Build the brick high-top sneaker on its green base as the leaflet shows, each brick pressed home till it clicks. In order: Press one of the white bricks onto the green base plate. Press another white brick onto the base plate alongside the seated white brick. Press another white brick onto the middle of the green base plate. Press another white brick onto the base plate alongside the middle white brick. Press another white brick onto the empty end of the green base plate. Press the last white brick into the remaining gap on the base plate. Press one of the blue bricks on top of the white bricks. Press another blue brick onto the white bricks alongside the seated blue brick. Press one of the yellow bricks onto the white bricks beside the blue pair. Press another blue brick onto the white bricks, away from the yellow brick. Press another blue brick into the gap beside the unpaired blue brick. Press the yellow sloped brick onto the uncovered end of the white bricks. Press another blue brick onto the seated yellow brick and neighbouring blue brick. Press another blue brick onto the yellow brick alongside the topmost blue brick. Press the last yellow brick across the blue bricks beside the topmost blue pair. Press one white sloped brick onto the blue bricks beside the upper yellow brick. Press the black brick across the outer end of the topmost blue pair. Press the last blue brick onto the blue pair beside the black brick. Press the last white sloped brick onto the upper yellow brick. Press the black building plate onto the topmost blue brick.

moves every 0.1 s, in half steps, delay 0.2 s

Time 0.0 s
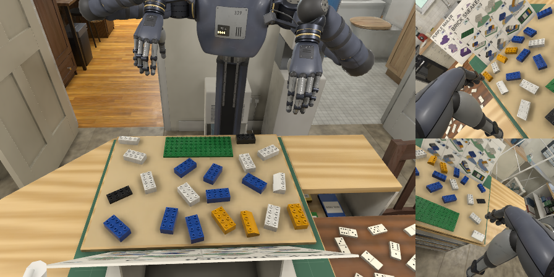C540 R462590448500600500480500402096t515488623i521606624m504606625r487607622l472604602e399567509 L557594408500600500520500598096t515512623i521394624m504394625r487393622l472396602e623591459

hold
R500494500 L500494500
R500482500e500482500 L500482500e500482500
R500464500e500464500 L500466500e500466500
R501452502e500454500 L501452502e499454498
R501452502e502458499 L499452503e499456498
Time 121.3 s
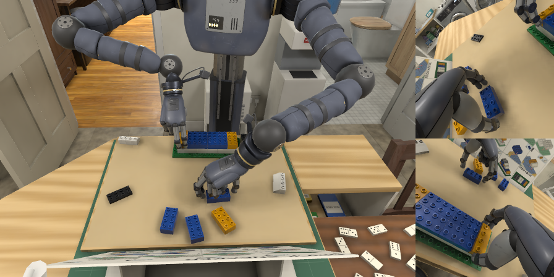C540 R482639417509600503501503400057t515511624i523583625m505583625r490542556l478541551e399570454 L509644367501600500599499512071t515496624i524410625m506410625r490460566l479461560e598585411

R500526500 L502502499
R497532499501500502500
R496534500
R497532499
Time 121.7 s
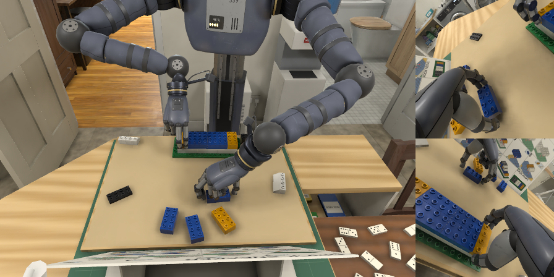C540 R483640417501600499502499400057t514510624i522582625m505582624r490542556l478541551e403572451 L509645367500600500599500512071t515496624i524410625m506410625r490460566l479461560e598585411

hold
R497520502
R497510502
R498508501
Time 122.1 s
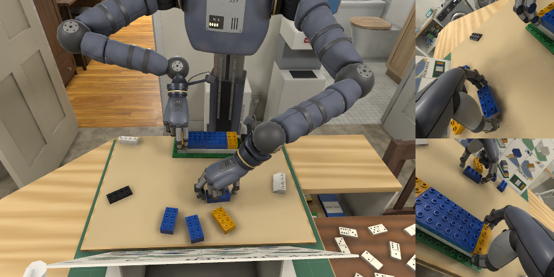C540 R483640417502600499501499400057t514509624i522581625m505581624r490542556l478541551e403572451 L509645368500600500599500512071t515496624i524410625m506410625r490460566l479461560e598585411

hold
hold
hold
R498506501t502533494i500485498m500486497r500501500 Lt500495500i500505500m500504500
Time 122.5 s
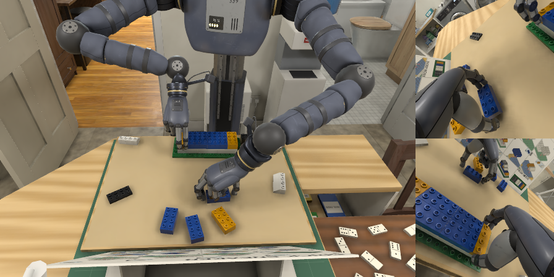C540 R483640417501600499501499400057t515509624i523581625m505582624r490542556l478541551e403572451 L509645367501600500599500512071t515496624i524410625m506410625r490460566l479461560e598585411

R498504501t501511500i500495500m500495500 Lt500494500i500506500m500505500
R498502501t500499500i500501500m500501500r500499500 Lt500494500i500506500m500505500
R499500503t500498500i500502500m500502500r500499500 Lt500495500i500506500m500505500
R499500503t500498500i500503500m500503500 Lt500500501i500501500m500505500
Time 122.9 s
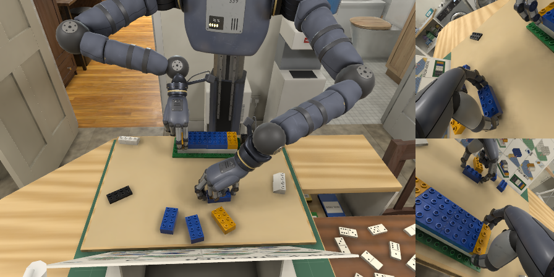C540 R483640417501600499501499400059t515508624i523582625m506582625r490543556l478541551e403572451 L509645367500600500599500512063t515492624i524415625m506414625r490460566l479461560e598585411

R498496501t500497500i499504500m500504500 L499500503t500491500i500504500m500503500
R497484499t500494499i500508500m500508500r500500503l500500503 L501496513501500502500t502475497i499511499m500509498r500500497l500500498
R492470495t500496500i501506501m500506501r500499503l500499503 L506490529t503460491i499518498m499516496
R474460485500504500500t500499500i501502500m501502500r500499507l501498506 L512478549503504501500t503459489i498520497m499519495r500500497l501500497
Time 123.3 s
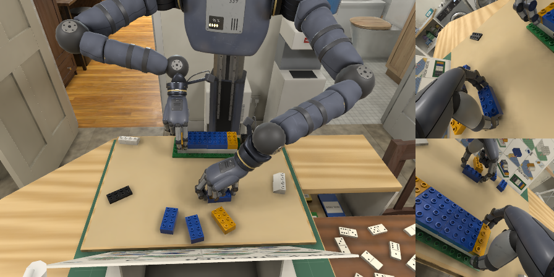C540 R482639417501600500502500400066t515505624i522587625m506587625r490542556l478541551e403572451 L509645367500600500599500512060t515491625i524417625m506416625r490460566l479461560e598585411

R453452473500510500500m501499500l500499503 L514470569506506501500t503458489i498523497m499521495r500500497
R431450461500512500500l500500503 L517464588507506503500r500500497l501499498
R416452451500514500500t500501500r500500502l500500502 L518460602507508503500r500500497l500500498
R409456448501516502500r500500502 L521458609508510502500r500500497l500500498e554480523
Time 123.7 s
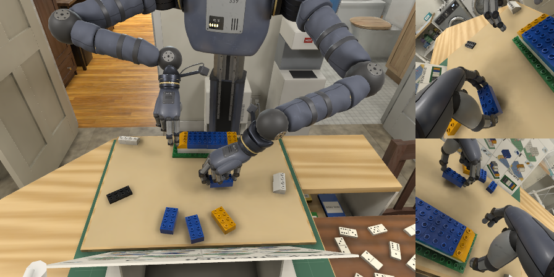C540 R475630413501600500497500400072t515503624i523590625m506590625r490540563l478540556e398566454 L512640379499600502600501510057t515489624i523417625m506416625r490460562l479461556e605584413

R409460448501516502500r500500502 L521460607508508502500e550478523
R417470450500514500500l501500501 L520468596508508502500r500499497l500499498
R430480459500512500500 L516478582
R452496471500508500500l500500501 L511494556506504501500
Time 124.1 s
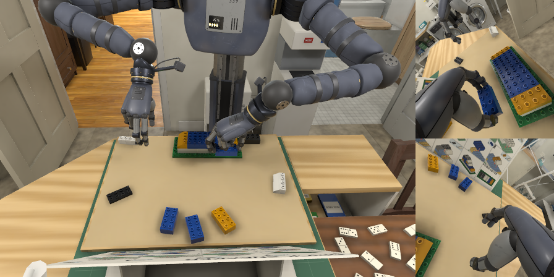C540 R456621402501600500486500401072t515503624i523590625m507590625r490540565l478539558e390556464 L516631402497600507600502504057t515489625i523417625m506417625r490460559l479460554e616580419

R471510483 L507506534r499499499l500499498
R489512493498502501500 L502508515503502501500
hold
Lm500521495r500499499
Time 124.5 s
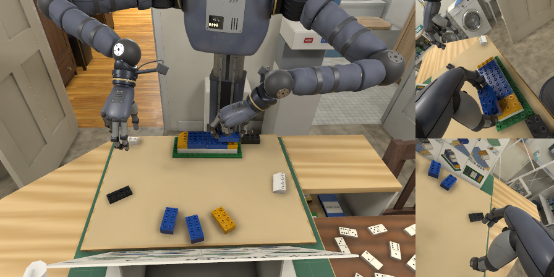C540 R447621397501600500481500402072t515503624i523590625m507590625r490540566l478539559e387555469 L518630413497599510600503502057t515489625i523417625m506417625r490458557l478459552e622579422

hold
L500502500
L502510499
L500518500501502502500
L496514505
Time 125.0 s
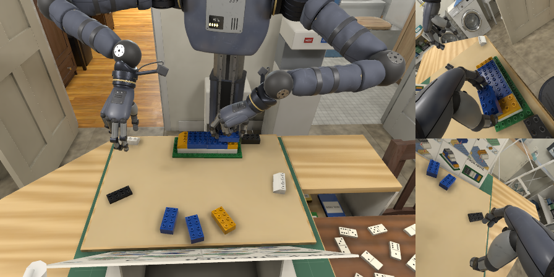C540 R447621397500600499481500402072t515503624i523590625m507590625r490540566l478539559e387555469 L518631413497599510600503501057t515489625i524417625m506417625r490458556l478459551e621580423

L490506511499500498500
L493510511490500495500
L497512507481500493500
L499518503485500495500
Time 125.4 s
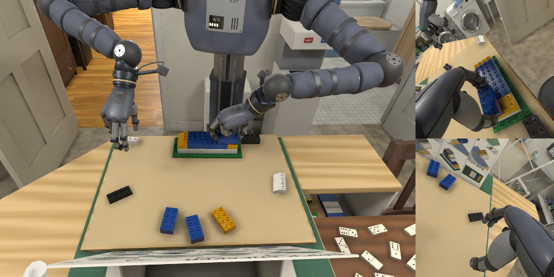C540 R447621397500600499481500402072t515503624i523590625m507590625r490540566l478539559e387555469 L518633414497599510600503501057t514490625i523418626m506417625r490458556l478459551e621581423

L503526501
L504532500
L503536498
L503534498
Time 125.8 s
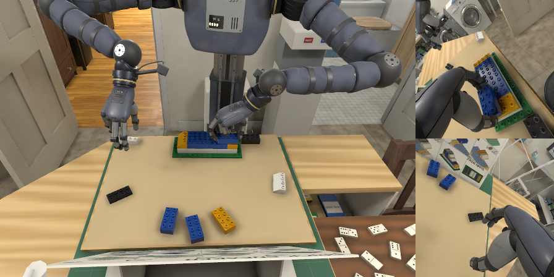C540 R447621397500600499481499402072t515503624i523590625m507590625r490540566l478539559e387555469 L518634414500600500600500501057t514490624i523418625m506418625r490458556l478459551e620581422

L504530500
L504518500
L504506500
L504504500
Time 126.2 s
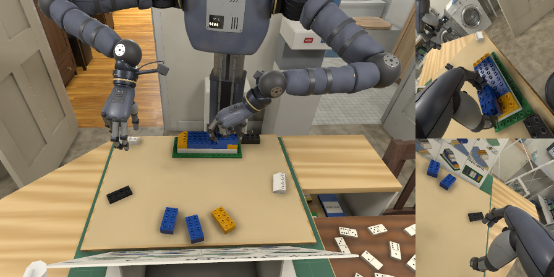C540 R447621397500600499481499402072t515503624i523590625m507590625r490540566l478539559e387555469 L517635414499600500600501501057t514491624i523419625m506418625r490458556l478459551e620582423

hold
hold
hold
hold
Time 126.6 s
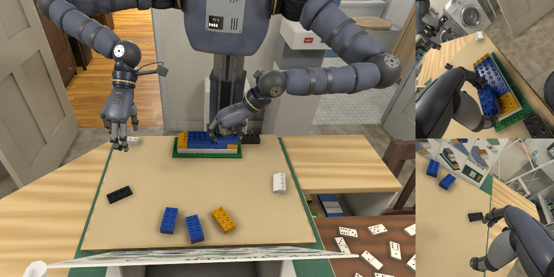C540 R447621397501600499481500402072t515503624i523590625m507590625r490540566l478539559e387555469 L517634414500600501600500501057t515490624i523418625m506418625r490458556l478459551e620582423

R503502501502502499500
R510504501503504493500
R522506501505506485500e503500493
R533508503508508474500e505496492
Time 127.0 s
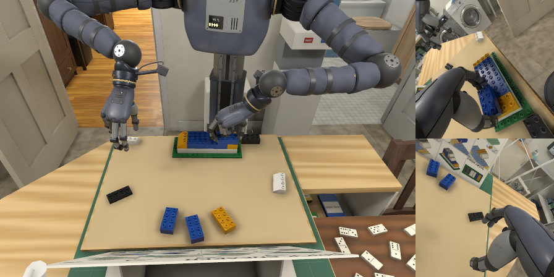C540 R447621397501600500480500402072t515503624i523590625m507590625r490540566l478539559e388555469 L518634414499600500600501501057t515490624i523418625m506418625r490458556l478459551e620582423

R544510506509512466500e505498492
R554510507512518459500e505508492
R564506508517524452500e505512492
R572500507520528445500e507510489
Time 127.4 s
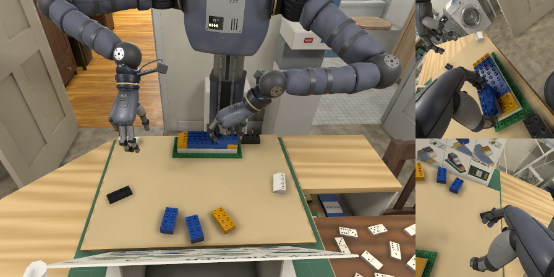C540 R456623398522597505474511404072t515503624i523590625m507590625r490540566l478539559e388555467 L518634414499600500600501501057t515490624i523418625m506418625r490458556l478459551e620582423

R580494504525532438500e505512490
R585486501530538430500e507514489
R587474496535546424500e507512489
R585464490543552422500e509512485
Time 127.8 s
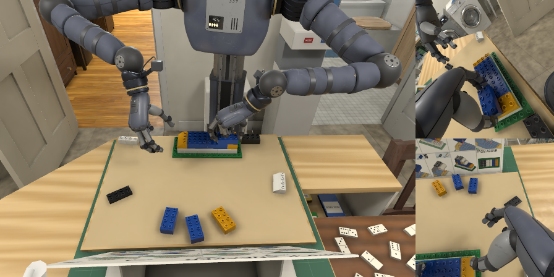C540 R473622400562578510464540415072t515503624i523590625m507590625r490540566l478539559e390557465 L518634414499600500600501501057t515490624i523418625m506418625r490458556l478459551e621582423

R579454479548556418500e511514484
R572444467552560413500e510518486
R559434454557560410500e514520484
R545426439560560411500e514514482
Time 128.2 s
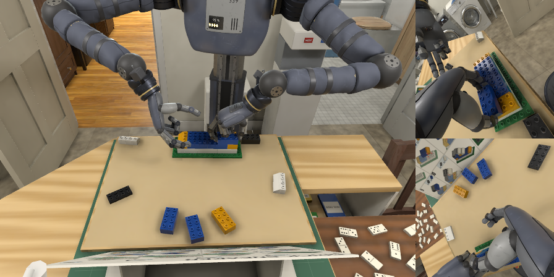C540 R492612396596528495473582449072t515503624i523590625m507590625r490540566l478539559e392560461 L518634414499600500600501501057t515490624i523418625m506418625r490458556l478459551e621582423

R531422424562560410500e517512478
R514424416562560407500e520512476
R495432409564560406500e520516478
R479444405567562407500
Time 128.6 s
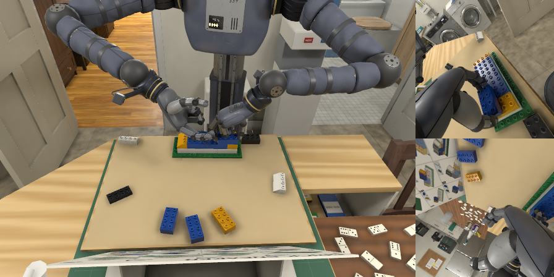C540 R500594380584476452524597493072t515503624i523590625m507590625r490540566l478539559e395563457 L518634414499600500600501501057t515490624i523418625m506418625r490458556l478459551e621582423

R465460406569560406500e521518480
R454480411568560404500e520522483
R447498418568560404500e523522481
R441518428568560404500e522518482
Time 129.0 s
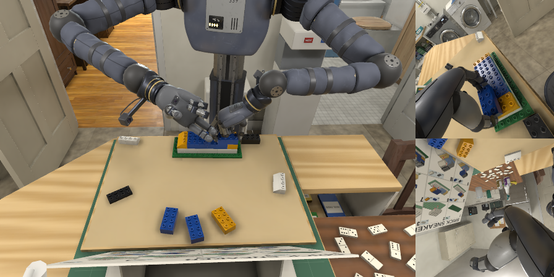C540 R493583359530470410582556508072t515503624i523590625m507590625r490540566l478539559e400566452 L518634414499600500600501501057t515490624i523418625m506418625r490458556l478459551e621582423

R442534440564560406500e523516481
R445548454562560410500e523514481
R449560468561560415500e523516484
R458568481556560420500e523514484
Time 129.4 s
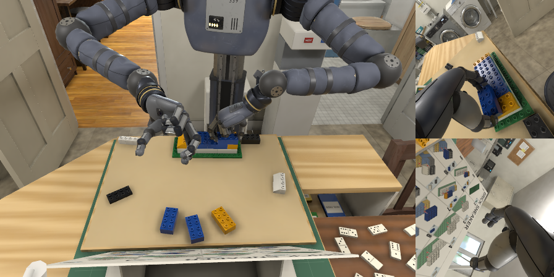C540 R478589344479515403597491478072t515503624i523590625m507590625r490540566l478539559e405570448 L518634414499600500600501501057t515490624i523418625m506418625r490458556l478459551e620582423

R468568494553558427500e523510484
R478566506551556433500e523508484
R488562515546552441500e522510486
R494556520544550449500e520510487
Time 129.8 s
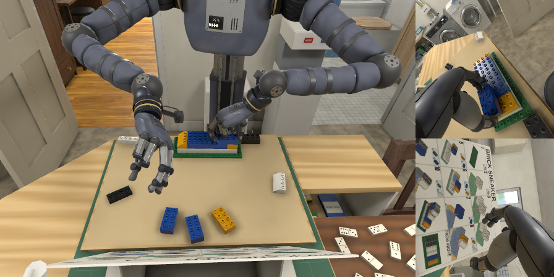C540 R469605342467567434562462431072t515503624i523590625m507590625r490540566l478539559e409572444 L518634414499600500600501501057t515490624i523418625m506418625r490458556l478459551e621582423

R499548524541546456500e519508488
R504542526538540462500e517506489
R508538528534536467500e515504491
R511532529530532472500e514504492
